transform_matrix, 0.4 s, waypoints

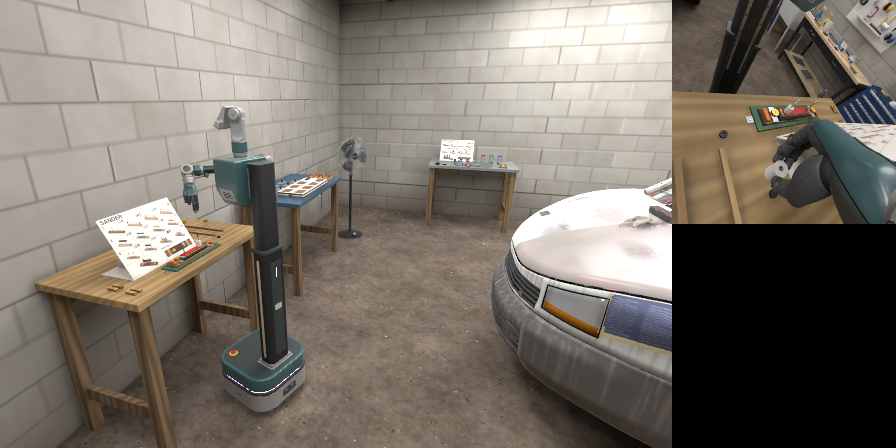R 460 21 171, -1 1 -100, -87 50 2, 13, tips 14 31 124, 24 59 126, 7 58 125, -10 43 56, -22 42 51. Base. Camera -1362 1142 768, 56 -76 -33, -81 -59 0
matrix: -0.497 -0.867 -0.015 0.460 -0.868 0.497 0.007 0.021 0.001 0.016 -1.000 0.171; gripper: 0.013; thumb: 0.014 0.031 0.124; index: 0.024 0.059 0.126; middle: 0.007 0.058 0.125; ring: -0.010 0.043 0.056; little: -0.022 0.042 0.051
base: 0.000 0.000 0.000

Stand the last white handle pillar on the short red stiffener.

matrix: -0.496 -0.868 -0.011 0.456 -0.868 0.496 0.005 0.026 0.001 0.012 -1.000 0.173; gripper: 0.001; thumb: 0.017 0.050 0.118; index: 0.022 0.047 0.122; middle: 0.006 0.051 0.122; ring: -0.010 0.042 0.056; little: -0.021 0.041 0.051
base: -0.079 0.047 0.121
